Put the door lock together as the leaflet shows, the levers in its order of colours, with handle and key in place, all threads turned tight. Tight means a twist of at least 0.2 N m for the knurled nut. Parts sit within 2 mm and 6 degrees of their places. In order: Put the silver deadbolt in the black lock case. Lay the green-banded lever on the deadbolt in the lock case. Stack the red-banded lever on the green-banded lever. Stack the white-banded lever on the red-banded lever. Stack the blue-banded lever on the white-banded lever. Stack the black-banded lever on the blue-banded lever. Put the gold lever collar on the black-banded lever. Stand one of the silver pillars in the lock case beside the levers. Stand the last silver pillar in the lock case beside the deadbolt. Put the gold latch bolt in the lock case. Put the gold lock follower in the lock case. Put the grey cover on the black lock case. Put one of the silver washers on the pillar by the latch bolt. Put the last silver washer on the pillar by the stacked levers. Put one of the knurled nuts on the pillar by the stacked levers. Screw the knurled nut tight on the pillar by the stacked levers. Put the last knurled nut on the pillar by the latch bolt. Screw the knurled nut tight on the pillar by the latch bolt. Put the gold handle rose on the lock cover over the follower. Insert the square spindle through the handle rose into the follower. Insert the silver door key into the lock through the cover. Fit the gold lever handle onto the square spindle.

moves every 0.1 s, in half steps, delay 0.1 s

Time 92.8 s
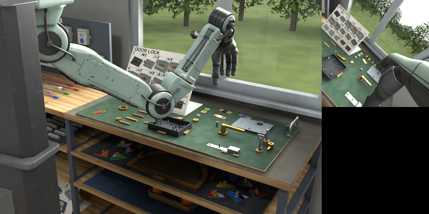C522 R558606599500600500538500592115t519487648i527625649m505626650r484626645e498613546

hold
B500500497
B500500489
B500500479
R501500497 B500500469
R503500496 B500500460
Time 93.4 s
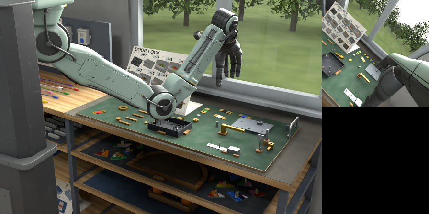C522 R561606594500600500541500591115t519487648i527625649m505626650r484626645e500613543

B500500451
B500500445
B500500441
R499500498 B500500439
B500500438
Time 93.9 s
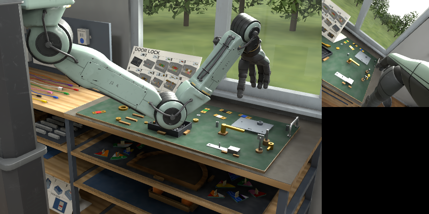C522 R579607560500600500560500580115t519487648i527625649m505626650r484626645e507613525

B500500438
R500498500 B500500441
B500500446
B500500451
B500500458
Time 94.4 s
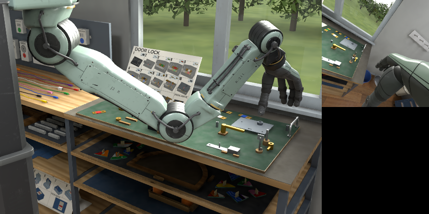C522 R590606521500600500576500565115t519487648i527625649m505626650r484626645e512613503

B500500467
R499500503 B500500478
B500500488
R498500505 B502500496
B511500500
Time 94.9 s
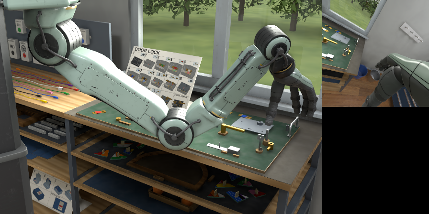C522 R592606504500600500582500558115t519487648i527625649m505626650r484626645e513613492

B523500501
B535500500
B544500500
B551500500
B554500500
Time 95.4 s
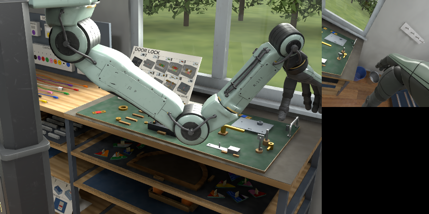C522 R603606513500600500582500558115t519487648i527625649m505626650r484626645e524613500

B553500500
B549500500
B542500500
B533500500
B521500500
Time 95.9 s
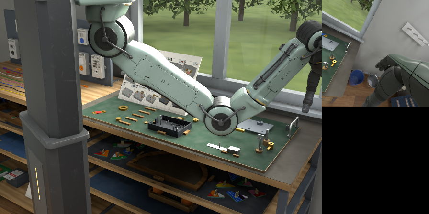C522 R626607529500600500582500558115t519487648i527625649m505626650r484626645e547613516

B508500501
B501500507
B499500519
B500500532
R504502507 B500500543
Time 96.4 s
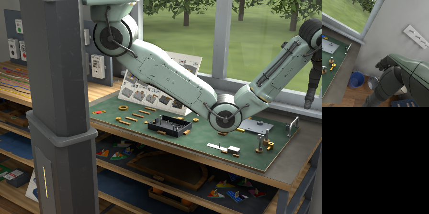C522 R629606536500600500580500560115t519487648i527625649m505626650r484626645e551613522

R502502508 B500500550
B500500555
R497498499 B500500557
B500500557
B500500552
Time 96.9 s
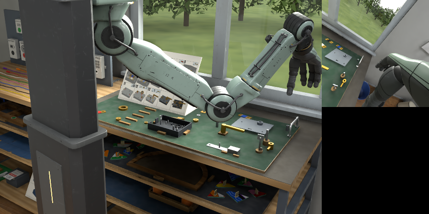C522 R623606571500600500567500574115t519487648i527625649m505626650r484626645e549613541

B500500545
B500500534
R498498496 B500500522
R500498496 B500500510
R503500496
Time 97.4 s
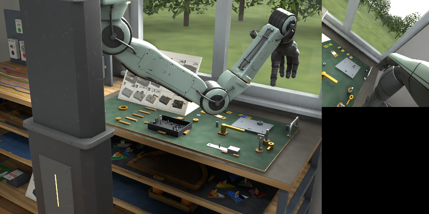C522 R613606597500600500555500584115t519487648i527625649m505626650r484626645e545613556

hold
hold
hold
hold
Rr500499500
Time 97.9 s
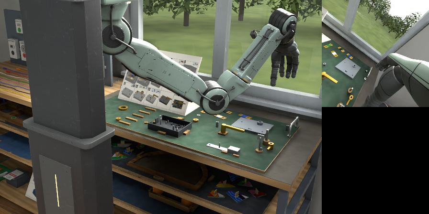C522 R614606597500600500555500584115t519487648i527625649m505626650r484626645e545613556

Ri501500500m501500500r500479501
Ri503500500m502500500r500444487
Rm503500500r502426452
Rr503448440
Rr503478453
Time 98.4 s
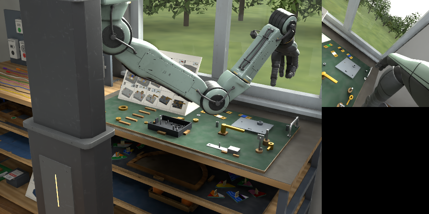C522 R614606597500600500555500584115t519487648i530625649m508626650r485556617e545613556

Rr501497480
Rr500499492
R497502499t500501500i500496501m500499500r500501495
R487520496500504500500t500505501i500493501m500495500
R473542492500510500500t500508501i501490501m500492500
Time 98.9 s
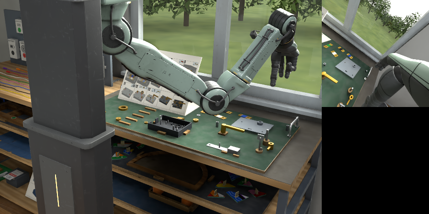C522 R613607596500600500555500583115t520488648i530623650m508625650r487548581e545613556

R462556488500520500500t500510501i501490500m500490500
R460560487500530500500t500510500i500490499m500489500
R462556488500534500500t500510500i500490500m500489500
R468548490498536501500t500511500i500490500m500489500
R473544492498538501500t500511500i500489500m500489500
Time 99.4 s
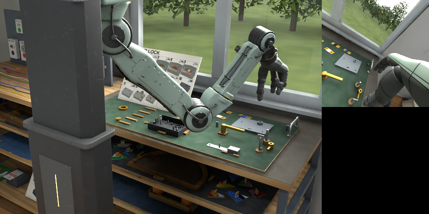C522 R604622593500600501574499567086t520503649i531606650m508609650r487549580e531629555

R474540493500538500500t500512500i500489500m500489500
R476538492500536500500t500510500i500496500m500490500
R476536492498536501500t500503500i500496500m500495500
R476534492498536501500t500503500m500496500
R478534493498536501500t499500500i500498500m500499500
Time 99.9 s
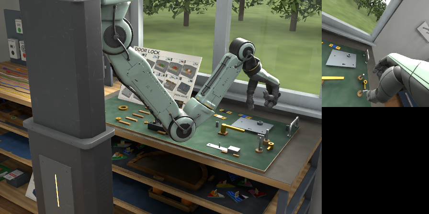C522 R597632591500600500592500540060t520516649i531596650m508595650r487549580e518639556

R478534493500536500500t500510499i500495499m500494499r500500498
R478534493500536500500t500501500i500499500m500499500r500499500
R478534493497538499500t500501500i500501500
R478534493497538499500t500497500r500500501
R476536492500536500500m500501500
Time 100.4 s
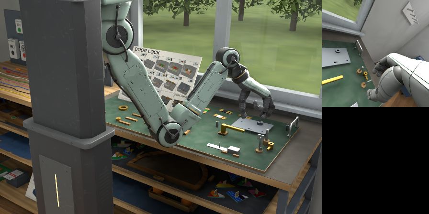C522 R591641589500600500600500505054t519520649i531592650m508592650r487548580e506645558

R476536492500536500500m500501500
R476538492498536501500
R473542492498536501500
R470546491500536500500
R467550488500536500500
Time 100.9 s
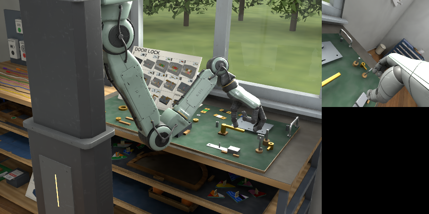C522 R584653586500600500594500466056t519519648i531594650m508594650r487548580e497649558

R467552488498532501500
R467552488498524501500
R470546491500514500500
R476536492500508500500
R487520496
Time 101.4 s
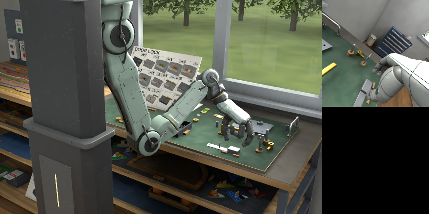C522 R575667583501600500584499446056t519519648i531594650m508594650r487548580e487653554

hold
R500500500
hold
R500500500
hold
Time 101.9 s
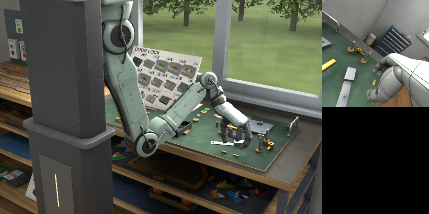C522 R574668583500600500583500445056t519519648i531594650m508594650r487548580e485653553

hold
hold
R504478507500494500500
R509456518500486500500
R517456527501476502500
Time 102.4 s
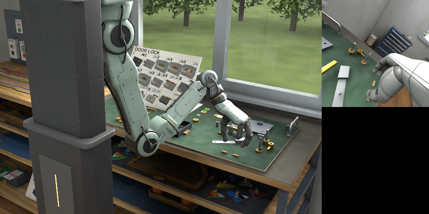C522 R575665584500600500585499448056t519519648i531594650m508594650r487548580e485653554

R521470536501470502500
R523482540500468500500
R521492541500466500500
R521502541502466499500
R523512540502466499500
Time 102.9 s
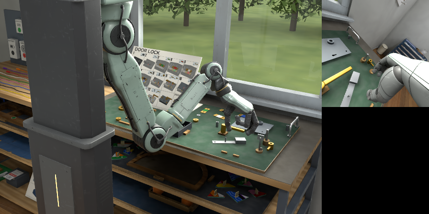C522 R580659594500600499597500475056t519519648i531594650m508594650r487548580e492651558

R521524536502468499500
R518532531502474499500
R511536521502482499500
R506534511502490499500
R502520504
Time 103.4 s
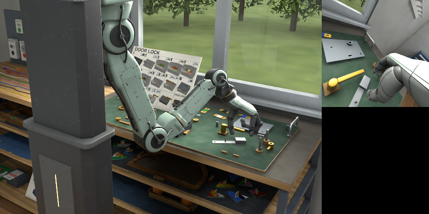C522 R585666603499600500600501498056t519519648i531594650m508594650r487548580e492651557

R500508500
hold
hold
R502506512500498500500
R503514523
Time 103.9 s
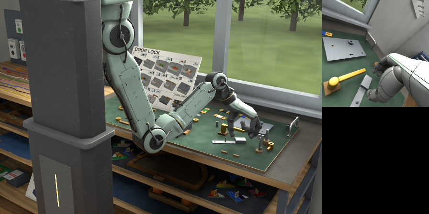C522 R585669603500600500600500500056t519519648i531594650m508594650r487548580e491651557

R503524519
R501532506
R500530500
R499522498
R500512500
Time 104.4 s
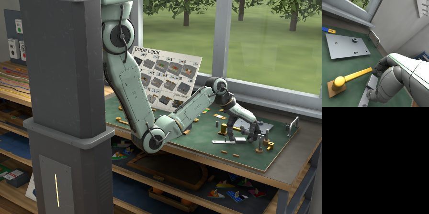C522 R586676606500600500600500500056t519519648i531594650m508594650r487548580e491651557

hold
hold
Rt500503500i500497500m500497500
R500504500499498498500t500505500i500495500m500495500
Rm500495500
Ri500495500m500495500
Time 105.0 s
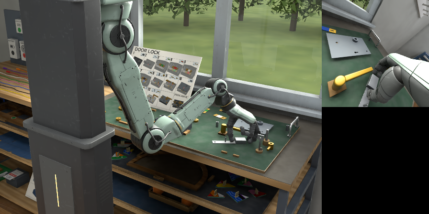C522 R586676606500600500600500501052t519520648i531590650m508590650r487548580e490651556

Rt500504500i500495500m500495500
Rt500504500i500495500m500495500
Rt500504500i500495500m500495500
Rt500504500i500495500m500495500
Rt500505500i500501500m500501500
Rm500501500
Rt500506500
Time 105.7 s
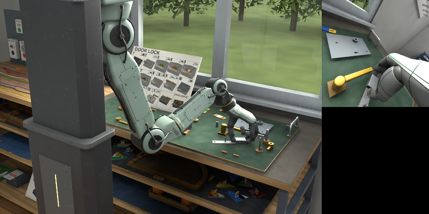C522 R586676606500600500600500501042t519523649i531584650m508584650r487548580e490651556

Rt501506499i500496499m500496499
Rt502520496i499489498m500489497r500500497
Rt503533491i498482496m499482494r500500496
R500502500t504537488i498481495m499481493
R500498500t504538488i498481495m499481493r500500496
R500490500
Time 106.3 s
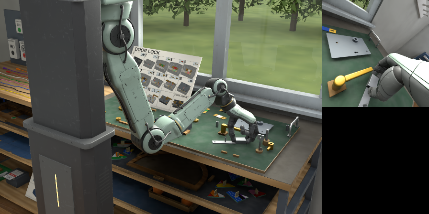C522 R586676606500600500600500501037t519527648i531582650m508582650r487548576e490651556

R500484500r500500497
R500478500r500501497
R500474500
R500478500r500501497
hold
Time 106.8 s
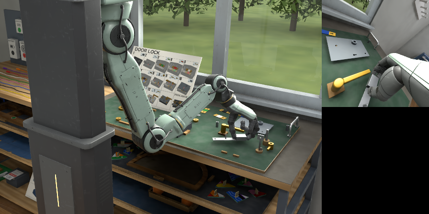C522 R586671606501600500600499501037t519526649i531582650m508582650r487549571e491651557

R500496500r500501497
hold
hold
R500500500r499501499
Re497492499
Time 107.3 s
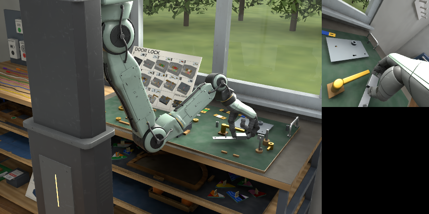C522 R586671606500600500600500501037t519526649i531582650m508582650r487551568e492651557

Re494484497
Re493476495
Re490472494
Re490468494
Re490468494
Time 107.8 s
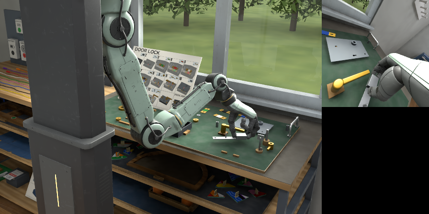C522 R586671606500600500600500501037t519526649i531582650m508582650r486551568e490646556

Re490470494
Re493474495
R497498499e495480496
Re497488499
hold
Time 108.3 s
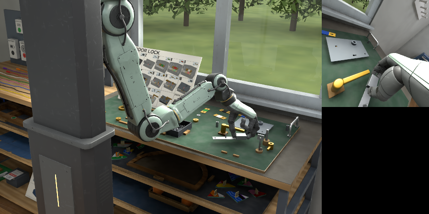C522 R586671606500600500600500501037t519526649i531582650m508582650r486551568e488639555

hold
R486474494500494500500
R467454488500486500500
R452452491501474502500
R445460499501466502500
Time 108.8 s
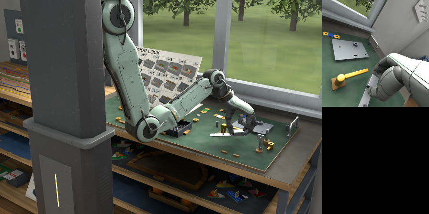C522 R582666605501600500600499506037t519526649i531582650m508582650r486551568e485639553

R445466506500464500500
R447474510499462503500
R447482512499462503500
R447484512501462502500
R448486513501462502500
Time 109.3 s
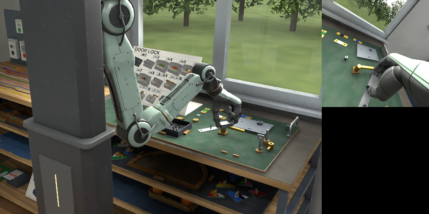C522 R566657607500600500590500543037t519526649i531582650m508582650r486551568e478641548

R449486515501462502500
R450490517499462503500
R450490517499462503500
R451490519501462502500
R450492517501462502500
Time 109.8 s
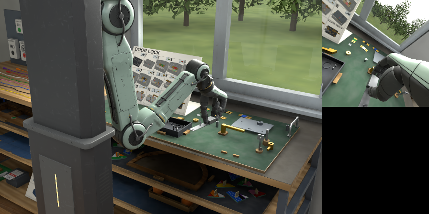C522 R552654612500600500569500572037t519526649i531582650m508582650r486551568e474642545

R452494516499462503500
R453496518499462503500
R452496521501462502500
R452496521501462502500
R452496521499462503500
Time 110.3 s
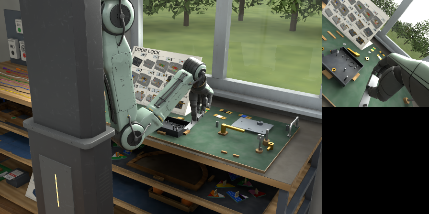C522 R539653617500600499538501592037t519526649i531582650m508582650r486551568e473642545

R454498520499462503500
R455500521499462503500
R455500521501462502500
R455500521501464502500
R453500522499464503500
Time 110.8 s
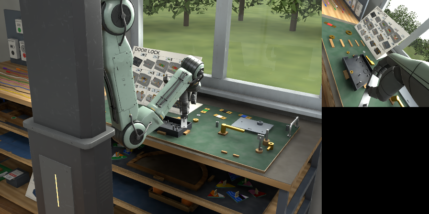C522 R526653622499600499503501600037t519526649i531582650m508582650r486551568e474642546

R453502522498462501500
R456504523500462500500
R456504523501464502500
R456504523499464503500
R457506525499462503500
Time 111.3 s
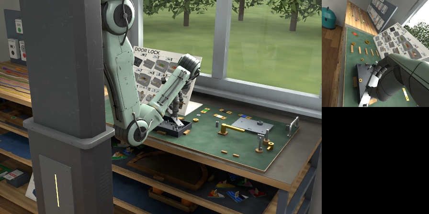C522 R513655629500600498467502595037t519526649i531582650m508582650r486551568e476641550

R458508527500462500500
R458510527500462500500
R458510527499462503500
R459514530499464503500
R460518532500464500500
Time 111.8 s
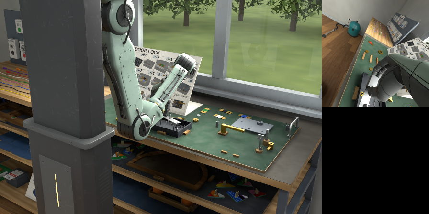C522 R501658636500600497435502576037t519526649i531582650m508582650r486551568e478640557

R466524534500466500500
R473528534500470500500
R485530528500478500500
R498526522501488502500
R501514511
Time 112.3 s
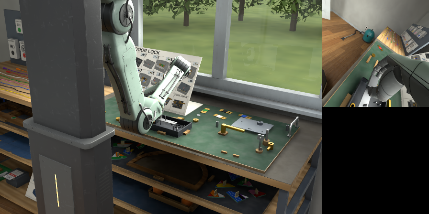C522 R494665645501600497417503556037t519526649i531582650m508582650r486551568e480637565

R499502503502500499500
hold
hold
R499502503
R497504506
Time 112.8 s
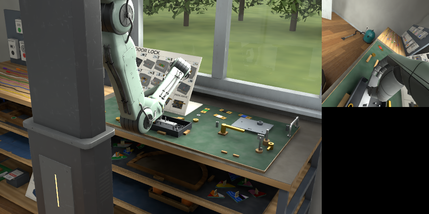C522 R494667646501600497417502555037t519526649i531582650m508582650r486551568e480637566

hold
hold
hold
hold
R500500500
hold
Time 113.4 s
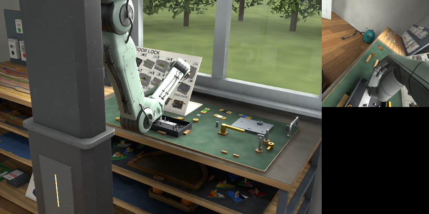C522 R493667647501600498417502555037t519526649i531582650m508582650r486551568e480637566

R500502500
R500504500
R502506499
R502504499
hold
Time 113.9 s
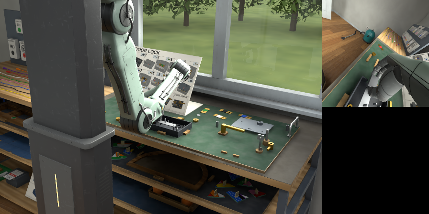C522 R494669647501600497417502555037t519526649i531582650m508582650r486551568e480637566

hold
R498500501
hold
R500504500
R500508500
R500512500
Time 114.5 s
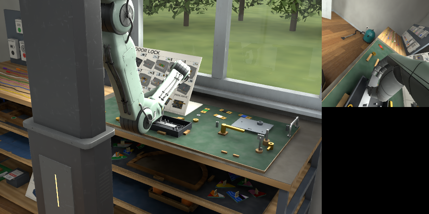C522 R494670647501600497417502555037t519526649i531582650m508582650r486551568e479637565

R500514500
R499518498
R499520498
R500512500
hold
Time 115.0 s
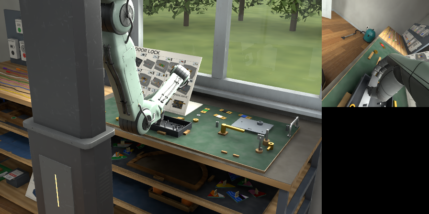C522 R493675647501600497417502555037t519526649i531582650m508582650r486551568e479638564

hold
R500500500t503530491i498486496m499487495
Rt501510498i499495499m500495499
Rt500499500i500501500m500501500
hold
Ri500501500m500501500
Rt500500499i500501500m500501500
Rt500498500i500503500m500503500
Rt500495500i500507500m500508500r500499503
